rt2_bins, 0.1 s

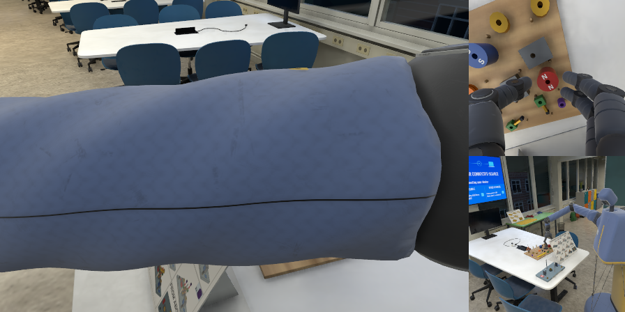R 677 -595 65, -1 -1 -100, -91 -42 2, 51, tips 0 -37 176, 15 36 178, -15 36 178. Base. Camera 123 -710 650, 71 43 -56, 51 -86 -1

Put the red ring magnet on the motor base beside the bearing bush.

0 128 128 125 128 128 128 198 128 134 128 128 122 128 128 122 128 128 128 128
